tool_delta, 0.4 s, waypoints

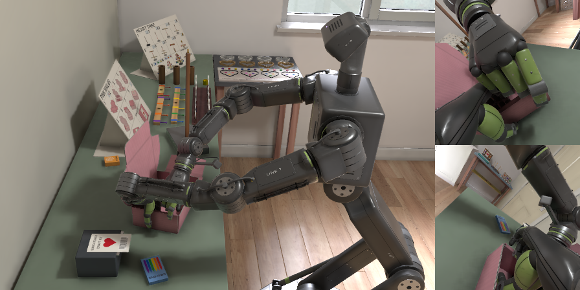R -99 915 1179, -15 96 -23, -25 -26 -93, 39, tips 15 9 116, 15 84 116, 6 43 81, -10 40 66, -21 39 60. L -170 949 1192, 4 100 -1, -26 0 -97, 35, tips 15 -20 124, 21 -70 125, 4 -70 125, -13 -71 122, -27 -72 109. Base. Camera 1755, 2 49 87, 100 -4 0

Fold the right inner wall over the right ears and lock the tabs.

R485447427502497504501t500500500i500500500m501500494r500500500l499500500 L501500499500500500497t500498500i500499500m499500500r500500500l500500500 B500500500
